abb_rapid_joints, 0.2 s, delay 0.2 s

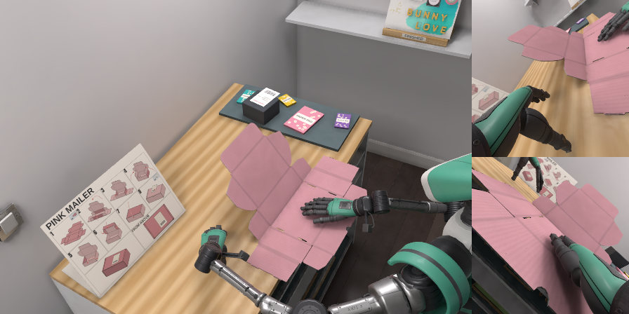R joints 41 15 -53 117 7 -72 31, 490 86 819, 26 15 -95, 81 51 30, 30, tips 56 104 74, 26 143 97, 4 154 102, -18 144 98, -40 123 85. L joints 81 69 -62 62 121 -64 -61, 613 458 895, 17 -15 -98, -72 66 -22, 96, tips 23 7 125, 21 -107 124, 4 -108 125, -13 -111 120, -30 -107 100. Torso joints 173. Base. Camera -191 916 2173, 60 -41 -69, -63 -77 -8
T_ROB_R: MoveAbsJ [41.4,15.4,-52.9,116.5,7.4,-71.7,31.2], vmax, fine, tool0;
T_ROB_R: g_MoveTo 29.6;
T_ROB_R: Set_thumb [55.6,103.8,74.3];
T_ROB_R: Set_index [26.5,143.0,96.7];
T_ROB_R: Set_middle [4.2,153.7,101.6];
T_ROB_R: Set_ring [-17.5,144.0,98.1];
T_ROB_R: Set_little [-40.1,122.8,85.4];
T_ROB_L: MoveAbsJ [80.8,68.8,-61.7,61.6,121.1,-64.1,-60.7], vmax, fine, tool0;
T_ROB_L: g_MoveTo 96.0;
T_ROB_L: Set_thumb [22.9,7.4,124.7];
T_ROB_L: Set_index [20.9,-106.9,123.8];
T_ROB_L: Set_middle [4.1,-108.4,125.4];
T_ROB_L: Set_ring [-13.0,-111.3,120.4];
T_ROB_L: Set_little [-29.6,-107.3,100.2];
Set_torso [172.5];
Set_base [0.0,0.0,0.0];

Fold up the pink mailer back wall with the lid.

T_ROB_R: MoveAbsJ [44.1,13.4,-51.8,115.1,11.6,-77.2,29.8], vmax, fine, tool0;
T_ROB_R: g_MoveTo 16.2;
T_ROB_R: Set_thumb [55.9,103.6,74.3];
T_ROB_R: Set_index [26.6,141.1,99.8];
T_ROB_R: Set_middle [8.2,128.7,122.6];
T_ROB_R: Set_ring [-17.5,137.8,105.3];
T_ROB_L: MoveAbsJ [79.6,75.6,-62.2,75.9,118.5,-62.7,-53.6], vmax, fine, tool0;
T_ROB_L: Set_thumb [14.9,12.4,122.7];
T_ROB_L: Set_index [20.6,-105.3,124.4];
T_ROB_L: Set_middle [4.1,-106.6,125.5];
T_ROB_L: Set_ring [-12.7,-106.4,121.7];
T_ROB_L: Set_little [-27.7,-104.2,102.2];
